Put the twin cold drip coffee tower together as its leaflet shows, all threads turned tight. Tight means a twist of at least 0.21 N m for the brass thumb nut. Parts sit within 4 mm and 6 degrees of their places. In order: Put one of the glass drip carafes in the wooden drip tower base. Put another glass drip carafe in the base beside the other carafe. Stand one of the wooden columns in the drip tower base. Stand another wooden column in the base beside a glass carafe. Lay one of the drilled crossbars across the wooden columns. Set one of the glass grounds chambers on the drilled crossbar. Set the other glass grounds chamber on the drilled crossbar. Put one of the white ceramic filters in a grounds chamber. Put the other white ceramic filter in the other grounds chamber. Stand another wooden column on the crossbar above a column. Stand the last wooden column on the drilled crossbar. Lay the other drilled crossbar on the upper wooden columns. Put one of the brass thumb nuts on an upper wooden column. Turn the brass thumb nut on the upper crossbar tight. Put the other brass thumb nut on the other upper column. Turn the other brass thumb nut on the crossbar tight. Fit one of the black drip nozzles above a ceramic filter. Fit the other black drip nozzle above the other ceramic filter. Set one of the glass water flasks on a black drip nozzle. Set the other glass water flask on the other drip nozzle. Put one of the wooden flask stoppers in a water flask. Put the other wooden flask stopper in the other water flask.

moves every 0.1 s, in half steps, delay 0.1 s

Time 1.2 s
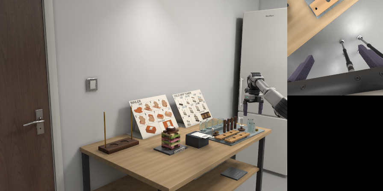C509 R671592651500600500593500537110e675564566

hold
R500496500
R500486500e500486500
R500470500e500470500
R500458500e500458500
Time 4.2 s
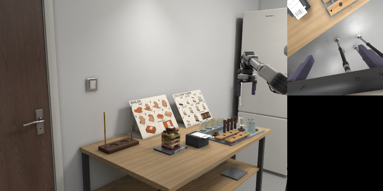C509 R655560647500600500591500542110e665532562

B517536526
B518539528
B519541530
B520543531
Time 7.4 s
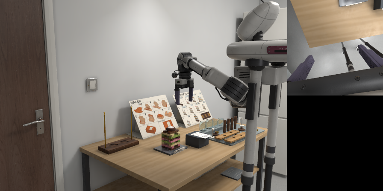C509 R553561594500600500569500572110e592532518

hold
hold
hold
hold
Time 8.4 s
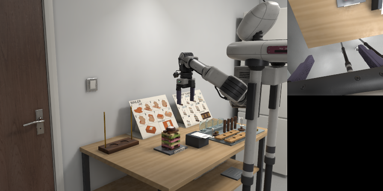C509 R556560597500600500570500572110e591531518

R570492582503508503460e473454532
R574492586505510504460e468454541
R576492587506512502500e463452547
R576494587506512502467e445464559
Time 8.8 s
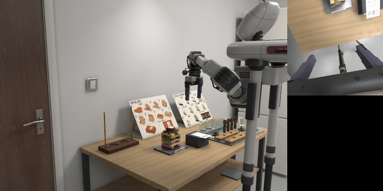C509 R570559615497600502574501568093e585522525

R575496589506512502500e413488578
R577500589506512502500e403494596
R575502589506512502500e406492614
R575506589506512502500e409498633
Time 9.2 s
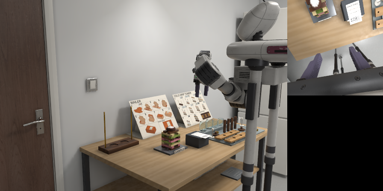C509 R586558633495600506579501561067e569517541

R575510590507512503500e414506652
R575514590507512503500e428510665
R577520585506512501500e447512666
R579526579506512501500e470510663
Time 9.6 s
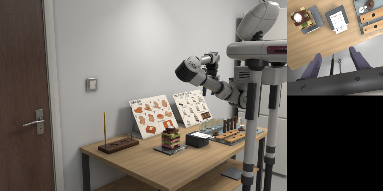C509 R601561652493599510584500554067e551517572

R580536573506512502500e482522666
R583544566506512502500e498520658
R584550558506512502500e514518647
R587554550507512503500e525516636
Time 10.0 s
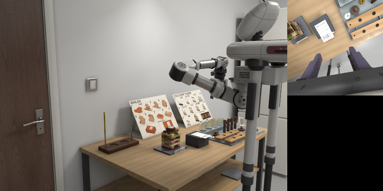C509 R618569668493599514588500547067e547520606

R586556543508512501500e535516623
R578552537506510501500e538528614
R557538529504508500500e533528586
R537524520e524516551
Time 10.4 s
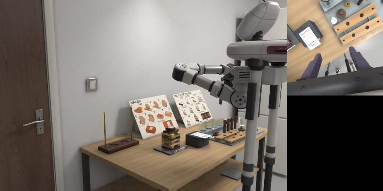C509 R636580677492598518592500540067e553523634

R518510510502502501500
hold
hold
hold
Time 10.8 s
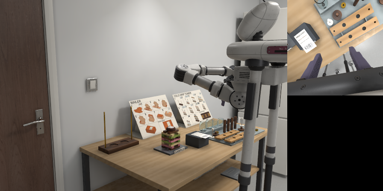C509 R639582678492598519592500538067e557525641

B502502499
B509509496
B516517494
B519520493
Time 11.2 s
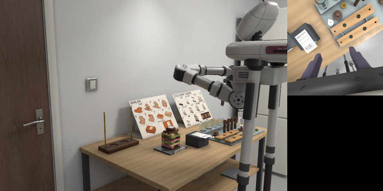C509 R637582679492598520593500538067e555525641

B515515495
R502500501
hold
hold
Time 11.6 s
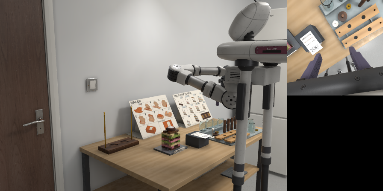C509 R631582679493598520593499537067e548525643

hold
hold
hold
hold
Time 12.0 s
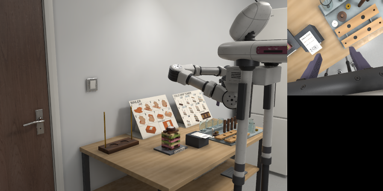C509 R631582679493598520593500537067e548525643

R511502511
R523506522
R546510542
R564514560
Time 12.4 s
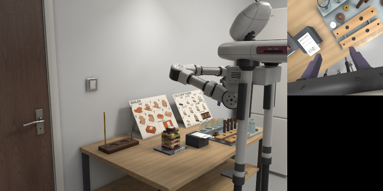C509 R634583682493598520593500537067e550525646

R576516574502502501500
R581518578504506501500
R583516579506510500500
R583516579506512500500
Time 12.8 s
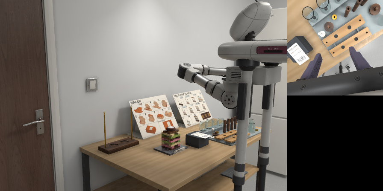C509 R650586698492598521594500534067e565524661

R582516580508512501500
R582516580508512501500
R582514580508512501500
R584514581508514501500
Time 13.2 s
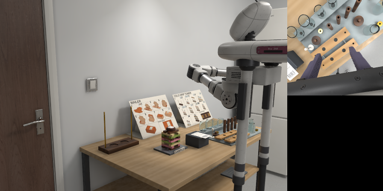C509 R667590715493596526597500526067e582526674

R584514581509514499500
R584514581509514499500
R582514580509512499500
R582516580509512499500
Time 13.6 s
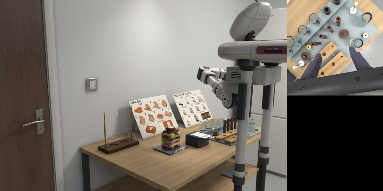C509 R684593732495595531599500517067e600531682

R582522580508514501500
R582528580508514501500
R581536578507514499500
R576542574509512499500
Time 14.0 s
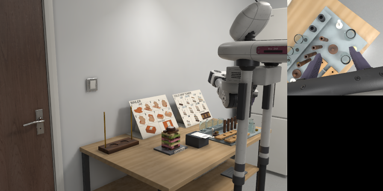C509 R701598749497593536600500508067e620537686

R568552566509512499500
R559558558507512499500
R538552539505508498500
R518538520504504500500
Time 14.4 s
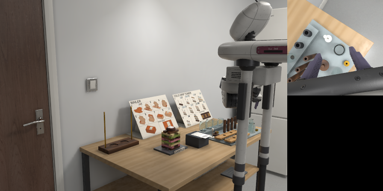C509 R714609762500592539600500500067e640547685

R506520507
R501508503
hold
hold
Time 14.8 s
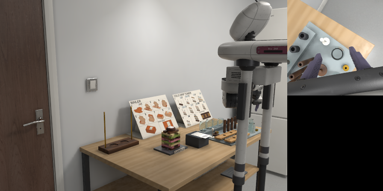C509 R716613763501591541600500499067e644551684

R500514500
R500532500
R500552500
R501562498
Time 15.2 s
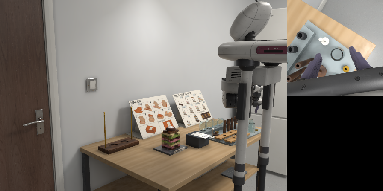C509 R716617763501591541600500499067e644553684

R501566498
R501566498
R500562500
R498556499498502499460
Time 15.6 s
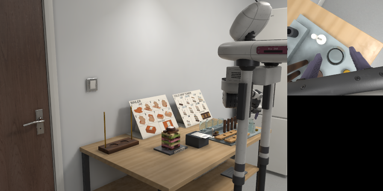C509 R716631763501591541600500499067e645560684

R498544499498502499460
R500530500500500500460
R502516501500500500460
R500508500500500500490
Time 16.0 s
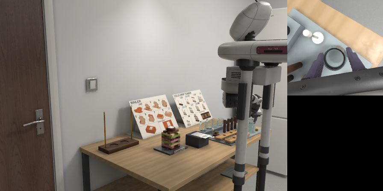C509 R716639763501591541600500498054e647565683

R500508500500500500490
R500508500500500500490
hold
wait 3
R500494500
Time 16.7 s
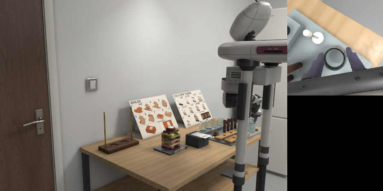C509 R716639763501591541600500498053e647565683

R498476499
R488450493500496500500
R474430485500494500500
R447420472500490500500
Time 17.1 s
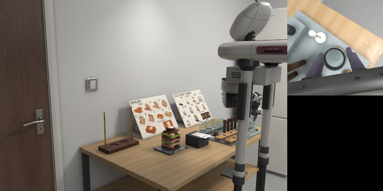C509 R714632762500591541600500500053e644562684

R423418460498486499500
R405426451498484499500
R397436445498482499500
R391446445497482501500e383454491
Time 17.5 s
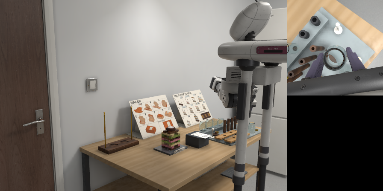C509 R698616753497591541600499509053e624548687

R388454446497482501500e390456484
R385462447497484501500e391458476
R383464448500484500500e392460467
R379470451500482500500
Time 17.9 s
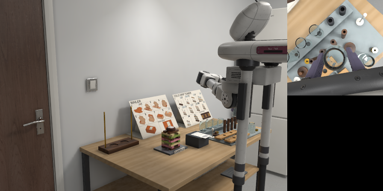C509 R675606742492591540598499521053e600538683

R377474452497482501500
R375480456497484501500
R376484459500484500500
R373490462500482500500
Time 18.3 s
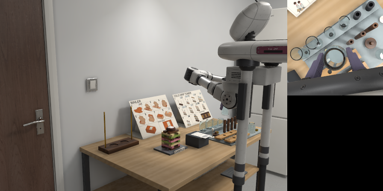C509 R649601732488591539594499533053e578531673

R372492464500482500500
R372496464497484501500
R372498464497484501500
R373498462500482500500e424498411
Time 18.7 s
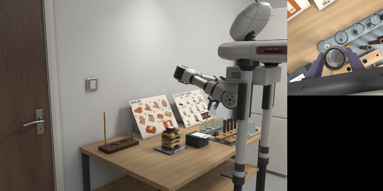C509 R623600724483591537590499544053e559527657

R376498461500482500500
R376498459500484500500e435514405
R377498457499484502500e435532400
R379498453500484500500e443528395
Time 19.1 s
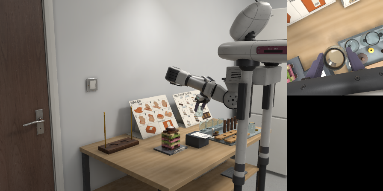C509 R596599715479591535584499555053e544527637

R380496450500484500500e459510393
R382492446499484502500e469500390
R383492442499484502500
R383490442500482500500
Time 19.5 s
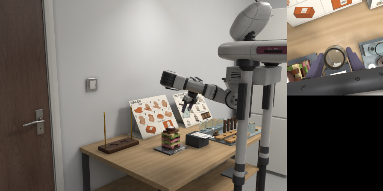C509 R571598703474591532577499564053e535531614

R384490440500482500500
R384490440500484500500
R385490438499484502500
R385490438499484502500
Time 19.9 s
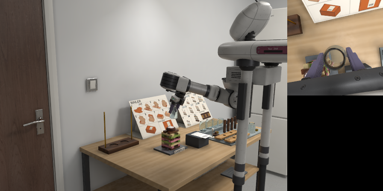C509 R546596690471591529568499573053e533531591

R385492438499484502500
R384494440500482500500e512514427
R383494442500482500500
R381498443500484500500
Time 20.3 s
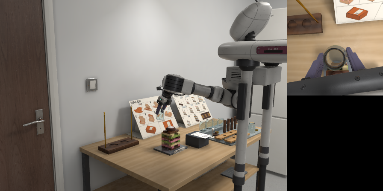C509 R522594677467591525559499581053e536532573

R379502447499484502500
R379508453499484502500
R379516462499482502500
R378530477500482500500
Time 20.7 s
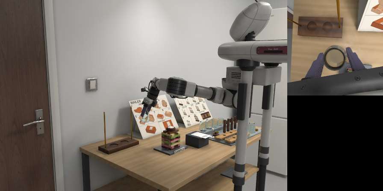C509 R496595666465591521549499587053e538535566

R379542494502484501500
R388558515499484502500
R402568534499484502500
R419578551499484502500
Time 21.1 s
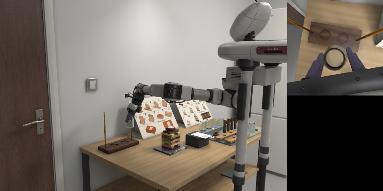C509 R472606665463592516538499593053e534542572

R434580557501484503500
R455566549501488503500
R473544530501492503500
R490520515
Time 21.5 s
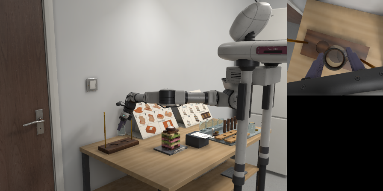C509 R459621674461591512528499596053e530553590

hold
R501500503
hold
R498500499
R490504492
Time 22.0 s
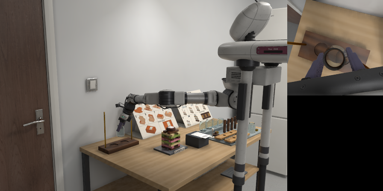C509 R458623675461591512528499596053e530554592

R480508479
R466516461
R456522448
R460530454
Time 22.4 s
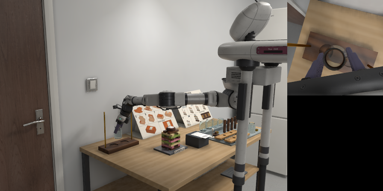C509 R453625669461591512528499596053e530556591

R470534466
R483534482
R494526493
R500520500498500499500
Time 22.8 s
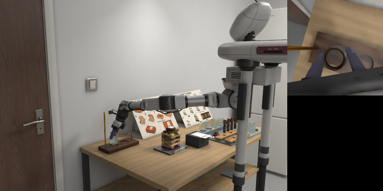C509 R448632663461591512528499596053e530560589

R500516500
R500514500
R502512501
hold
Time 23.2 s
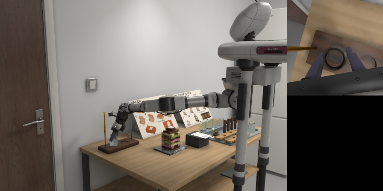C509 R448636663461591511528500596053e530562590

hold
R500502500500500500512
hold
hold
hold
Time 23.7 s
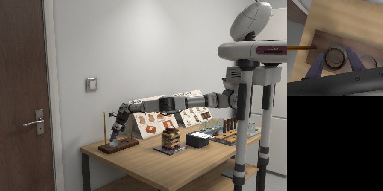C509 R448636663461591511527500596060e530562590

hold
hold
R500482500
R500460500
R500436500
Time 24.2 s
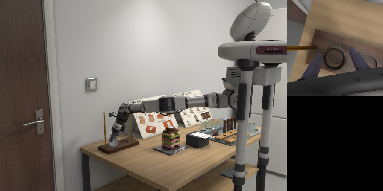C509 R448635663461591511527500596065e530562590

R502426501e500466489
R507432503e499472491
R520448504
R550452514501498498500
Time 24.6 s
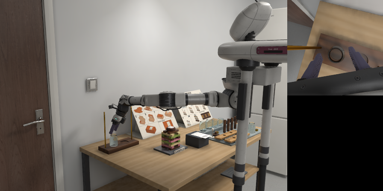C509 R449621663461591511527500596065e530555588

R582450522
R605452527500496496500
R615462529498494495500
R622474530497492492500
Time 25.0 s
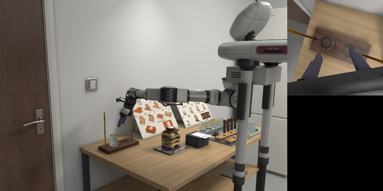C509 R464610667462592511526499597065e531547583

R624480530499492493500
R624484530499492493500
R624486530499492493503
R625490533499492493500
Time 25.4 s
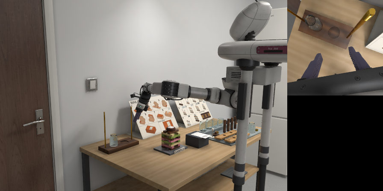C509 R489605674465593508520500598065e532540582

R627492534499494491500e499490530
R625496533499494491500e498496538
R625498533499492493500
R625502531499492493500
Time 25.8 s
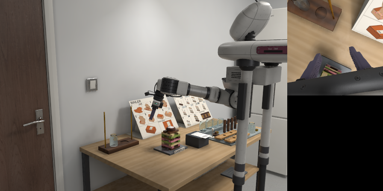C509 R515603681469595506516499599068e532537588

R625504531499492493500
R624504530499492493500
R623504532499494493500
R623504532499494493500
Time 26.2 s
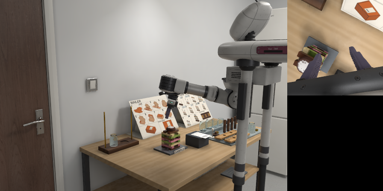C509 R541604688473596503509500600068e532535600

R623504532499492493500
R625504531500492494500
R624504530500494494500
R624502530501494492500
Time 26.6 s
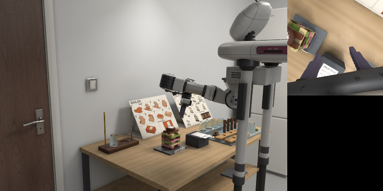C509 R568605696477597501504500600068e534535618

R623500532499492491500e535512594
R623498532499492493500e542512594
R623498532500492494500
R625498531500494494500
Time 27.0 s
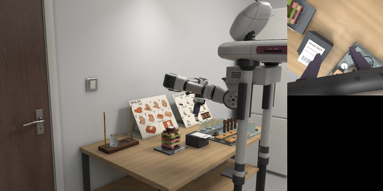C509 R594605703482598500499500600068e542537638

R623498532500494494500
R623498532500492494500
R623500532500492494500
R624500530501494492500
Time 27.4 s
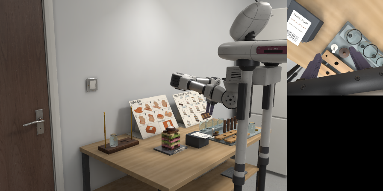C509 R620604710486599499493500600068e555538657

R623502532501494492500
R623506532500492494500
R623510532502492494500
R623512532502494494500
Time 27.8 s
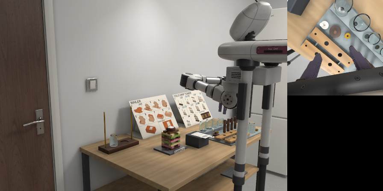C509 R646605717491600498488501599068e573540673

R623514532503494493500
R623518532501492492500
R621522532500492494500
R618528533502494494500
